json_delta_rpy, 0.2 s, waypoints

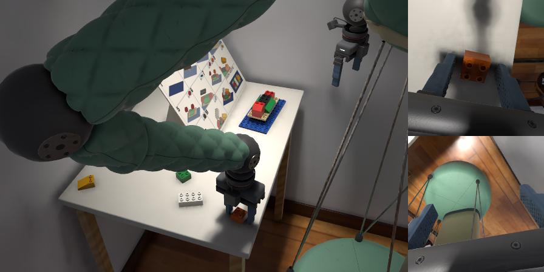R 320 -224 852, 0 0 -100, -1 -100 0, 110. L 278 326 717, -1 0 -100, -99 -16 0, 53. Base. Camera -154 839 1548, 56 -52 -65, -71 -70 -5

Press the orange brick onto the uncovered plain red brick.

{"left": {"position": {"x": 0.6, "y": 0.8, "z": 0.7}, "rotation": {"roll": -0.3, "pitch": -0.6, "yaw": 0.0}, "grip": 0.12}}
